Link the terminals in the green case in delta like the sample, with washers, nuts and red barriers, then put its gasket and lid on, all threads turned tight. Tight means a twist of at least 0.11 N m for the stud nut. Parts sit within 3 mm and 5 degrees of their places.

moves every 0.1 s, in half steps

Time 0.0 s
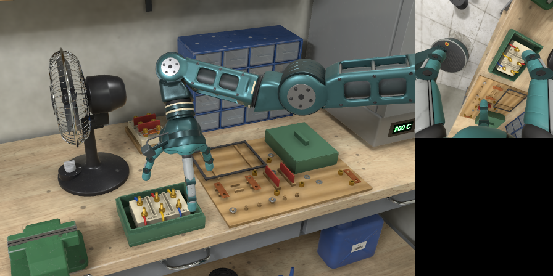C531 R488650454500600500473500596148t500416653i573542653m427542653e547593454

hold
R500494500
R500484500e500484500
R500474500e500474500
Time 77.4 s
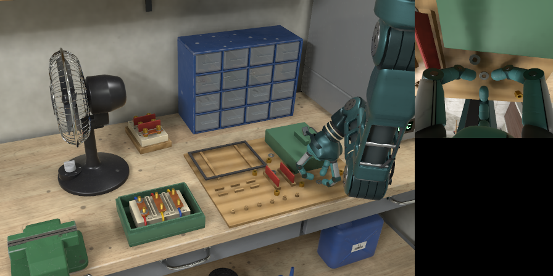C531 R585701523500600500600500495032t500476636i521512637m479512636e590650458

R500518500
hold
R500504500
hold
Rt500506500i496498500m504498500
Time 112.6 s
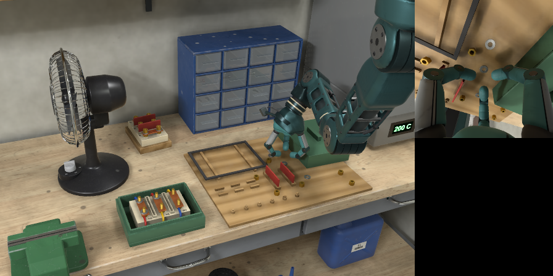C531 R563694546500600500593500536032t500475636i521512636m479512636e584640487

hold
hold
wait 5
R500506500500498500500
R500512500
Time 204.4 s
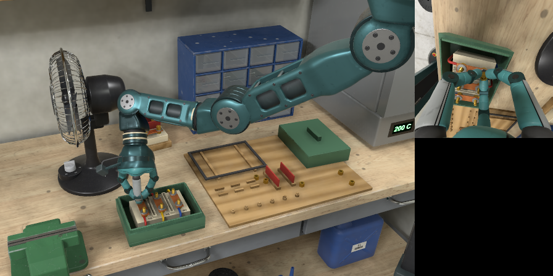C531 R458687485500600501499499600009t500487651i511506649m489507651e518620476

R500498500500618502500t500510495i489494494m515491491
R500498498500624502500t500504498i495497497m507496496
R500496498500622502500t500499500i501500500m500500499
R500496498500554502500t500499500m499500500
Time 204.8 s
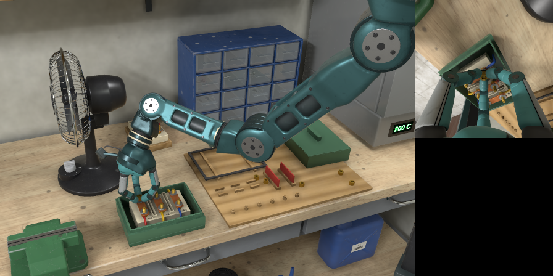C531 R458687485500600500574500567011t500486651i512507650m488507651e532634471

R500498498500460500500t500498500i501501500m499501500
R500502500500396498500
R498502502500376500500t500498501i504502502m499501501
R498500500498382500500t500502502m502499501
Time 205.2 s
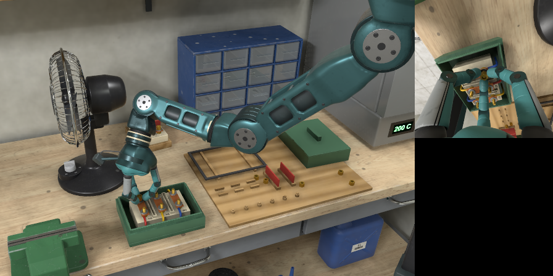C531 R458687485500600501532499595015t500484651i514508651m486508652e524627474

R498498498498394500500m499501501
R500498498500410500500t500504501
R500498498500446500500t500502499i499499500m503498499
R500498500500488500500t500507496i492495496m511494495
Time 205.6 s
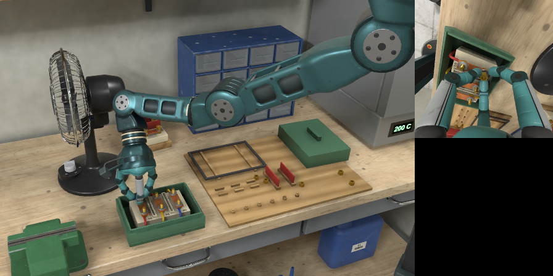C531 R458686484500600500472500596016t500487653i517510652m486508653e513612477

R500500502500540500500t500511493i485491492m517490490
R500500502500578500500t500507496i492495496m512493494
R500500500500604500500t500508496i494497497m512493493
R500500500500616500500t500509495i493496496m513492492
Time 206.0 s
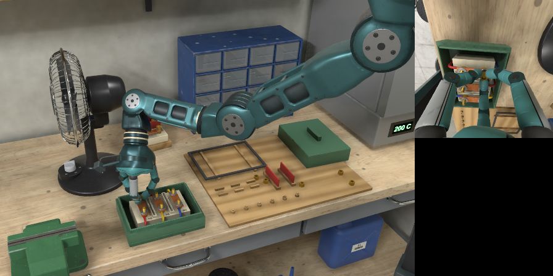C531 R458687485500600500517500599009t500488652i511506650m488507652e521623476

R500498500500624500500t500504498i497498498m506496497
R502498500500624502500t500499500i499500500m499500500
R500498498500564502500t500499500i501500500
R500500498500468500500t500499500i501501500m499501500
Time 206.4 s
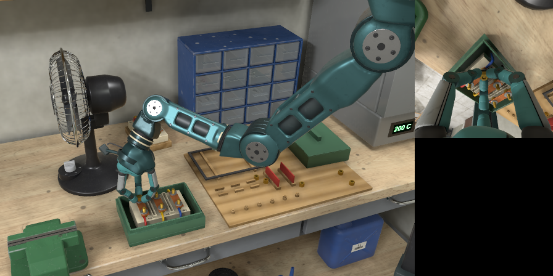C531 R458686485500600500579500562012t500486652i512507650m487508652e533635470

R500500498500430500500t500498500i502501500m498501500
R500500500498454502500t500497500m497501500
R500500500i501501499
Rt500498500i501501500m498501500
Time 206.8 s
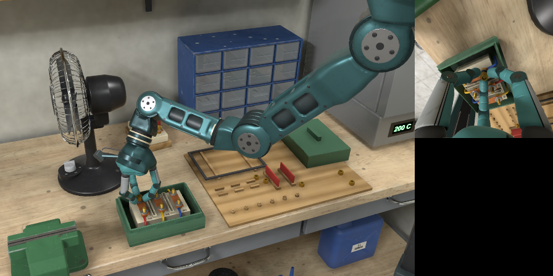C531 R458686485499600500555501584017t500484652i514508650m485509652e529631473

Rt500498500i502501501
Rt500498500i501501502
R500500500500490498500t500498501i501501502
R500502502502448498500
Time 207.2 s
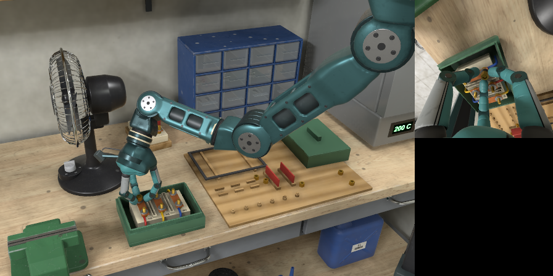C531 R458686484500600500553500585021t500481652i516509652m483510652e528631473

R498502502502406500500t500502501i499499501m503498500
R498500500500392500500t500505500i496498500m504498500
R498498500498398500500t500506500m504498500
R500498500498422500500t500506500i495497500m504497500
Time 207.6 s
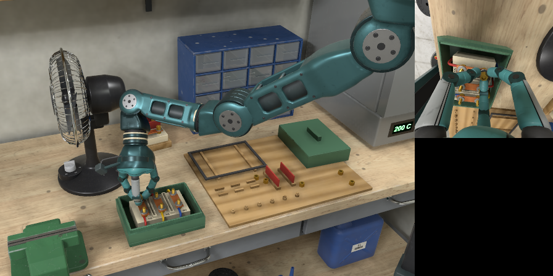C531 R458687485500600500488500599014t500485653i514508652m486508653e516617477

R500496498500458500500t500501500i496498500m505497500
R502498498500510500500i496498500m501500499
R500500500500558500500t500505498i496498498m505497497
R500502500500590500500t500511495i489494493m513493492
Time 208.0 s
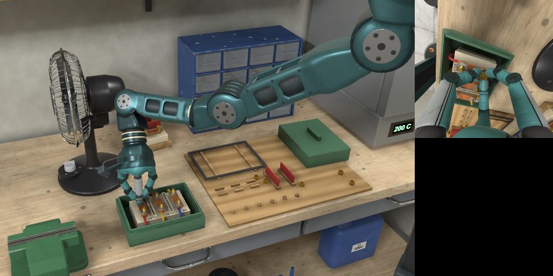C531 R458686485500600500488500599011t500486653i511506653m487508653e516617477

R502500500500610500500t500516492i484491489m518489489
R502500500500620500500t500512494i487492492m515491492
R502500498500624500500t500503498i496498498m505497498
R502498498500608502500t500499500i501501500m499501500
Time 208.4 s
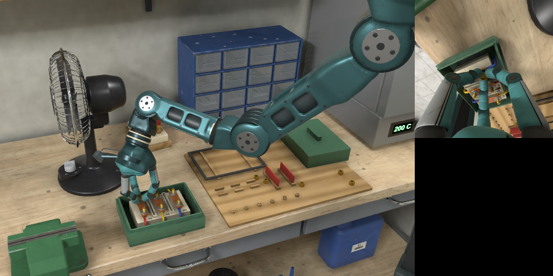C531 R458687485501600500563499577009t500488653i511506652m488507653e529632472

R502500498500528502500t500498500i502501500m498501500
R500500498500438500500t500498500m497502500
R498502500500386500500t500497500i501501500m497502500
R498500502500376500500t500504500i499500500m503498500
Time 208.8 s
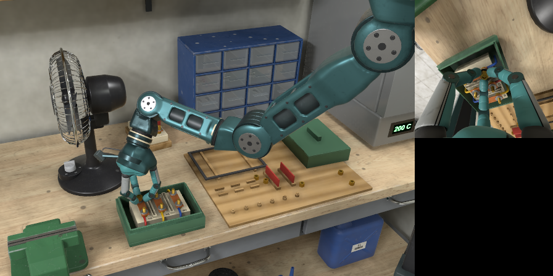C531 R458686485500600500547500588016t500485653i514508653m485509653e527629473

R498500500500388500500t500506500m505497500
R500498498500400500500t500501500
R500498500500420500500t500505497i494497497m506496496
R500498500500454500500t500510494i487493493m513492491
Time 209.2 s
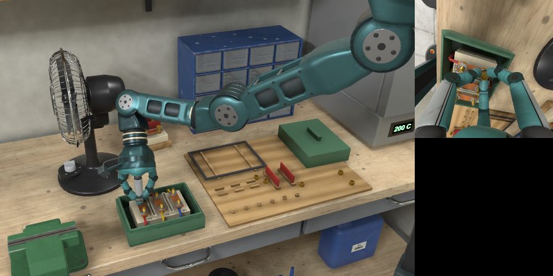C531 R458687484500600500477500597011t500487653i513507653m487507653e514614477

R498498500500498500500t500515491i481489488m519489487
R498498502500548500500t500513493i483490489m517490489
R500498502500584500500t500509496i488493493m513493493
R500498500500608500500t500511494i487493492m514492491
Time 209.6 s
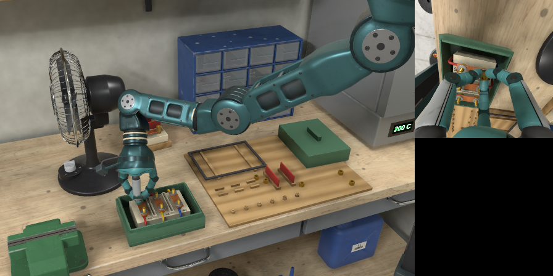C531 R458687485500600500501500600009t500488652i511506652m488507652e519620476

R500498500500620500500t500510495i488493493m513492492
R500498500500624502500t500504498i495497497m506497497
R500498500500618502500t500499500i500500499m499500500
R500498498500546502500t500499500i501500500
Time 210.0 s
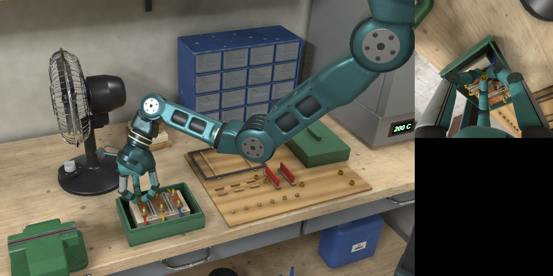C531 R458687485500600500575500566011t500487652i512507652m487507653e532634471

R500498498500452500500t500498500i501501500m499501500
R500500500500392498500t500498500i501501500m498501500
R500500502500376500500t500499500m502499500
R500500500500384500500m504497500
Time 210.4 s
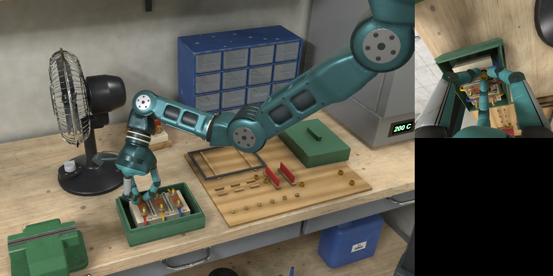C531 R458687485500600501530500595015t500485652i514508652m486508653e524627475

R500498498500396500500t500502499i498499499m503498499
R500498498500414500500t500508496i491495495m509495494
R500498498498448500500t500513494i484491491m515491490
R498498500500488500500t500513493i483490490m518490488
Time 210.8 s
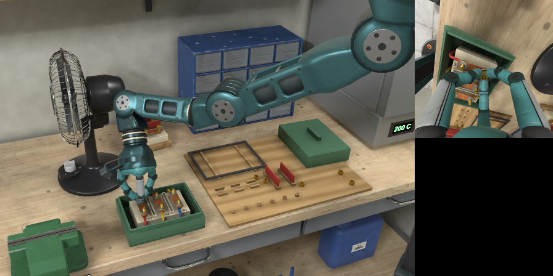C531 R458687484500600500472500596009t500488651i511507651m488507652e513613477

R498498500500540500500t500508496i489494494m512493493
R498498500500578500500
R500498500500604500500t500509495i488494493m514492491
R500498500500616500500t500510495i487493493m515491491
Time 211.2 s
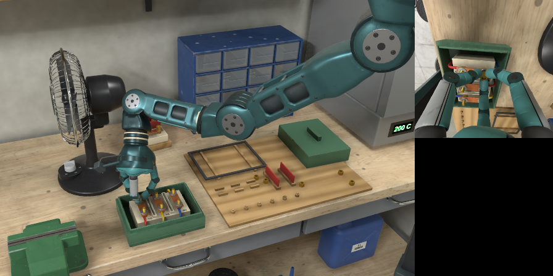C531 R458687485500600500516500599009t500488651i511506651m488507652e521623476

R500498500500624502500t500505498i494496497m507496496
R500498500500626502500t500499500i499500500m499500500
R500498498500564502500i501500500
R500500498500468500500t500498500i501501500m499501500
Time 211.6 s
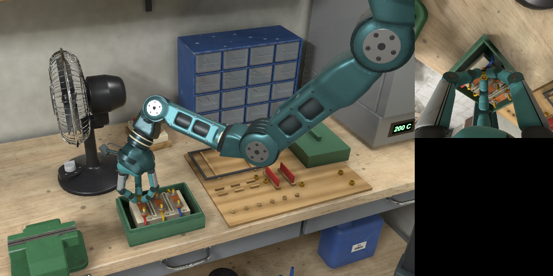C531 R458686485500600500579500562012t500486652i512507652m487508652e533635470

R500502500500400498500t500498500i501501499m498501500
R498502502500378500500i501501500m499500500
R498500500498382500500t500503501i501501501m504498501
R500498498498394500500t500503501i502501501m500500501
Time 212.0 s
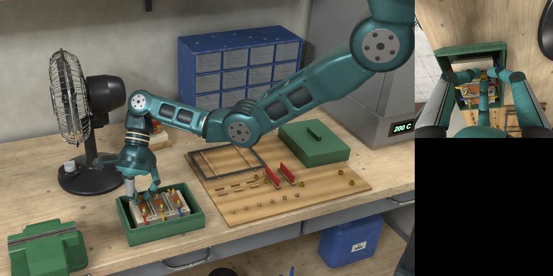C531 R458687485500600500515500599015t500485652i514508652m486508653e521623476

R500496498500408500500t500500499i499499499m503498498
R500498498500440500500t500505496i491495495m510494493
R500498500500478500500t500510494i484491491m516491490
R500500500500530500500t500512494i484491491m518490489
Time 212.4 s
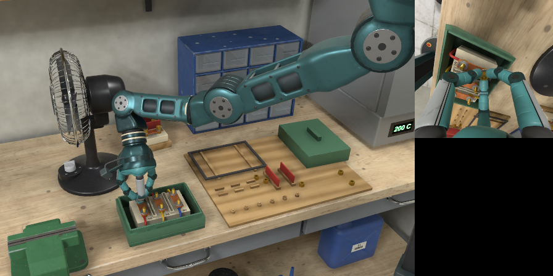C531 R458687484500600500471500596009t500488651i511506650m488507652e513612477

R500498500500572500500t500509495i488493493m515491491
R500498500500600500500t500506497i492496496m511493493
R500498500500614502500t500507497i491495495m512493493
R500498500500622502500t500504498i495497497m507496496
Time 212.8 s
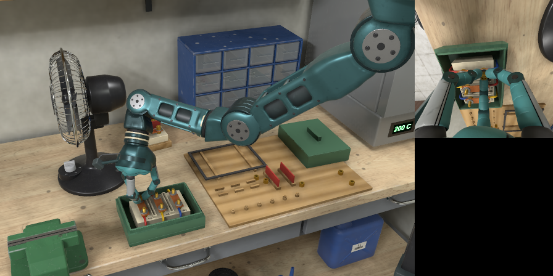C531 R458687485500600500533499595009t500487651i511506650m488507651e524627475

R500500498500626500500t500501500i499500500m501500500
R500498498500580500500t500499500i501500500m499500500
R500498498500488500500t500498500i501501500m499501500
R500502500500412500500t500498499i501501499m499501499
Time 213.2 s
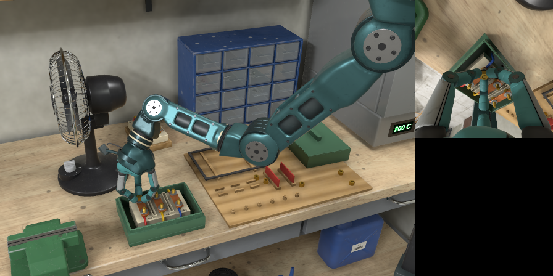C531 R458686484500600500573500568013t500486651i513508651m487508652e531634471

R500502502500380500500
R500500500498380500500t500501502i503501502m503498501
R498498498498392500500t500498501i501501501m501500500
R498498498500402500500t500504498i494496497m507496496
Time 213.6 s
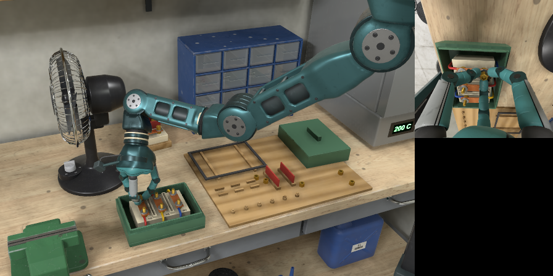C531 R458687485500600500501500600016t500485652i515509652m487508653e519620476

R500498498500432500500t500509495i486492492m514492491
R500498498500468500500t500511494i484491491m516491490
hold
Rt500508496i488493493
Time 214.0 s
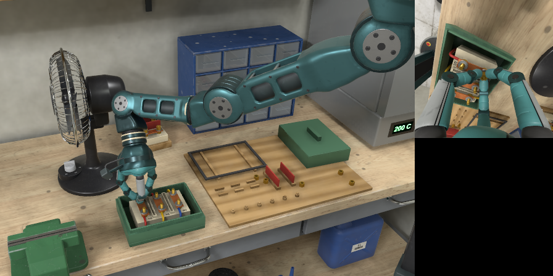C531 R458687485500600500470500595009t500488650i511506650m488507651e512612477

Rt500505498i492495496m511494494
hold
R500498500500502500500
R498498500500528500500t500507497i489494494m513492492
R500498500500566500500t500505498i491496496m511494494
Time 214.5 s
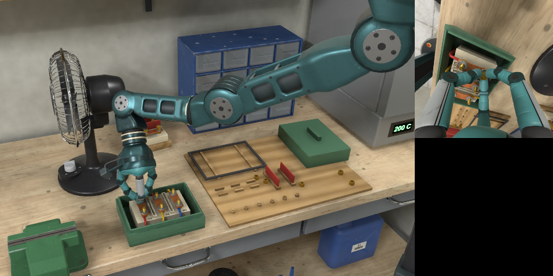C531 R458687485500600500477500597009t500487650i511506650m488507651e514614477

R500498500500596502500i492496496
R500498500500612502500t500506497i492496495m512493493
R500500498500620500500t500504498i494497497m508495496
R500500498500624500500t500501499i499499499m502499499
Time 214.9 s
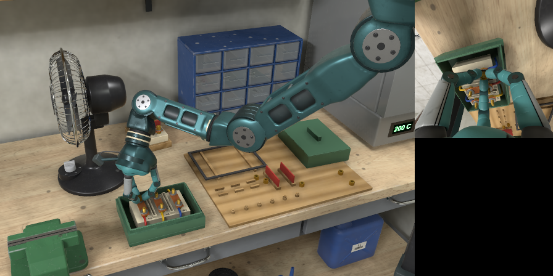C531 R458687485500600500549499587010t500487651i511506650m488507651e527630473

R500498498500596502500t500499500i501500500m499500500
R500498498500508502500t500498500i501501500m499501500
R500500500500424500500t500498500m498501500
R500502502500382498500i500500499
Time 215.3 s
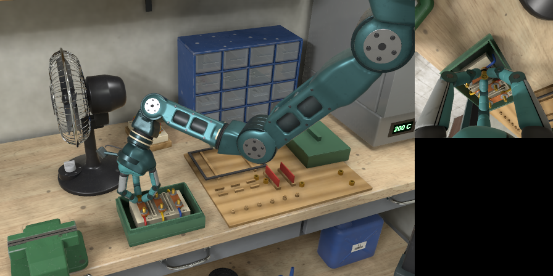C531 R458686484500600501561500579014t500485651i513508651m487508651e530632472

R498502502500378500500t500500502i503501501m502499501
R498500498498390500500t500499502i503502502
R500498498500400500500t500497501
R500496498500426500500t500503498i495497498m506497497
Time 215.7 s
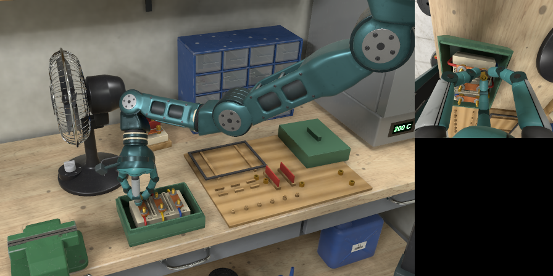C531 R458687485500600500487500599017t500483652i516509652m487508653e516617477

R500498498500462500500t500510495i487493493m512493492
R498500500500510500500t500514493i482490489m518490488
R498500500500558500500i486492491
R498498500500590500500i487493492
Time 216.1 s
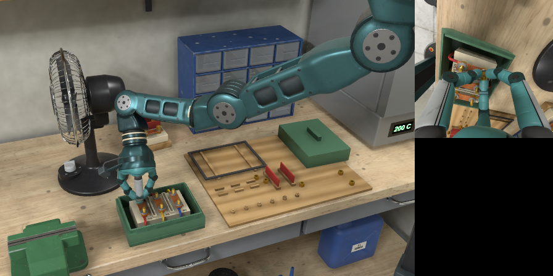C531 R458687485500600500487500599009t500488650i511506650m489507651e516617477

R500498500500610500500
R500498500500620502500t500507497i491495495m512493493
R500498500500624502500t500502499i497498498m504498498
R500498498500608502500t500499500i501500500m499500500
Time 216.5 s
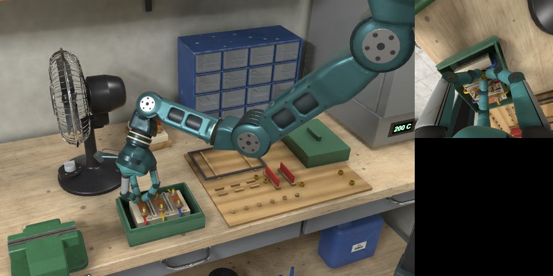C531 R458687485500600500563500577010t500487650i511507650m488507652e530632472

R500498498500528500500t500499500
R500500498500438500500t500498500i501501500m499501500
R500500500500386500500
R498502502500376500500t500499502i503502502m501499501
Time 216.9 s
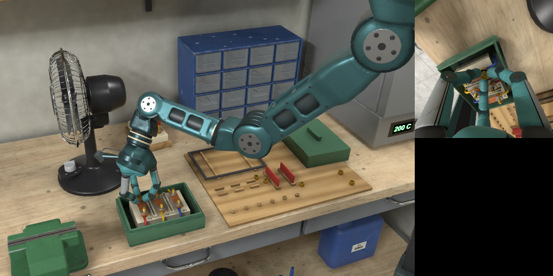C531 R458687485500600501547499588014t500485650i514508651m487508652e527630473

R498500500498386500500t500501502i503502502m499500501
R500498498498398500500t500498501i502501501m501500500
R500498498500420500500t500503498i494496497m508495496
R500498498500454500500t500511495i484491492m517490491
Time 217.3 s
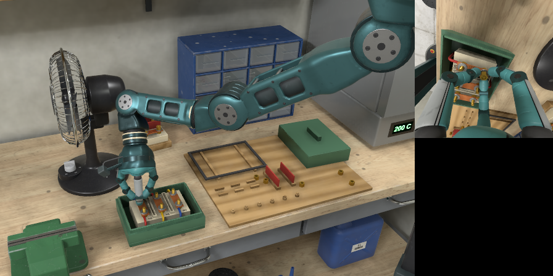C531 R458687485500600500477500597015t500485652i515509652m487507652e514614477

R500498500500498500500t500515493i481489490m520488488
R498498500500548500500t500512494i485491491m519489488
R498498500500582500500t500510495i487493492m517490489
R500498500500604500500t500507496i491495495m514492492
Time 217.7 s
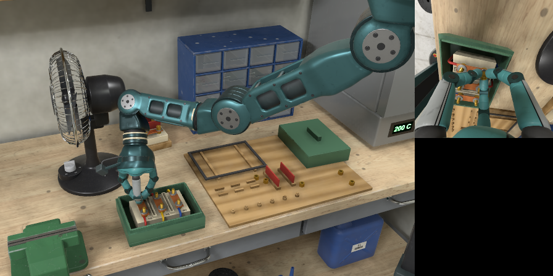C531 R458687485500600500500500600009t500488651i511506650m489507652e518620476

R500500500500616500500i490495495
R500500500500622502500t500503499i495497498m506496497
R500498498500622502500t500501500i499500500m499500500
R500498498500556502500t500499500i501500500
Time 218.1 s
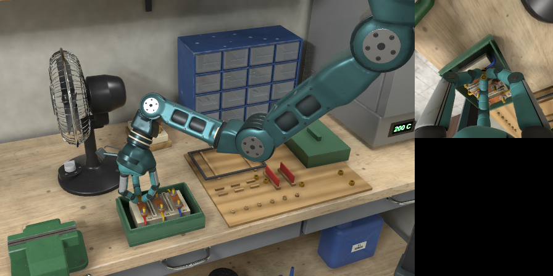C531 R458687485500600500574500567011t500487651i512507651m488507653e532634471

R500500498500460500500t500499499i501501499m499501499
R500502500500394498500t500498500i501501499m498501500
R498502502500376500500t500497501i502501501m501500500
R498500500500384500500i503502501
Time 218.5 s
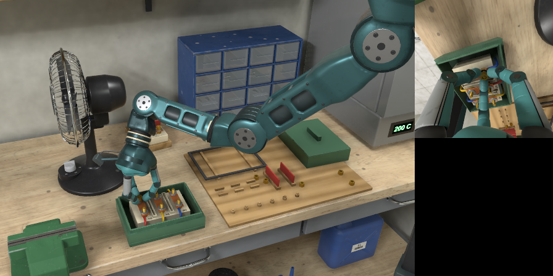C531 R458687485500600501532500595016t500484651i514508651m486508653e524627475

R500498498500396500500t500502499i497498499m506496497
R500496498500410500500t500509496i489493494m513493492
R500496498498444500500t500514493i482490490m518489488
R498498500500484500500i486492491
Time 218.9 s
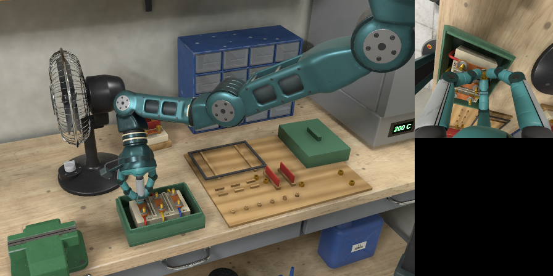C531 R458687485500600500472500596009t500488650i512507650m489506651e513613477

R498498500500534500500t500509495
R498496500500572500500t500507497i489494494m514492492
R498496500500598500500t500509495i487493492m516491489
R498498500500612500500t500508496i489494494m515492491
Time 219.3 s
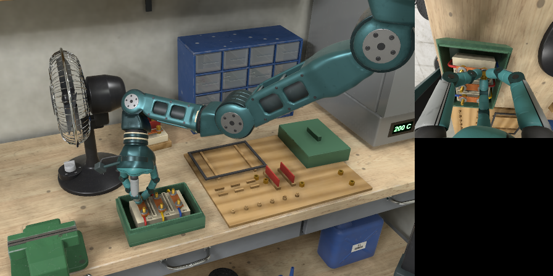C531 R458687485501600500513500599009t500487650i511507650m489506651e520622476

R498498500502622502500t500505498i494496497m508495496
R500498500502626502500t500501500i499500500m501500500
R500496498500582502500t500499500i501500500m499500500
R500498498500488502500t500498499i501501499m499501499
